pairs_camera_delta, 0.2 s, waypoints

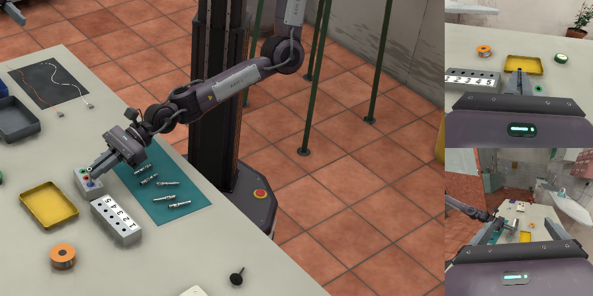R -515 -287 1674, 68 61 -41, -66 27 -70, 110. L -304 57 1712, -73 62 -28, -65 -51 56, 7. Camera 1214, 6 -77 -63

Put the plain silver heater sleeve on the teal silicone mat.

R: position x=+0 y=+0 z=+0 rotation rx=+0.0 ry=+0.0 rz=+0.1 | L: position x=+2 y=-19 z=-15 rotation rx=+0.4 ry=-0.1 rz=+0.2 grip=-2
